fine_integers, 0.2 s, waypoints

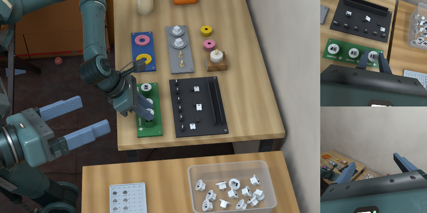R 401 -185 1280, 81 58 -7, 56 -74 37, 110. L 444 193 863, 58 10 -81, 18 -98 0, 29. Base. Camera 592 -748 1946, -8 66 -75, 100 9 -3
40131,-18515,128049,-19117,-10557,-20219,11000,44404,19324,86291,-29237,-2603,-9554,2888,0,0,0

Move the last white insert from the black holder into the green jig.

40125,-18499,128042,-19118,-10560,-20219,11000,44438,19244,85730,-29259,-2614,-9483,2304,-28,-19,0
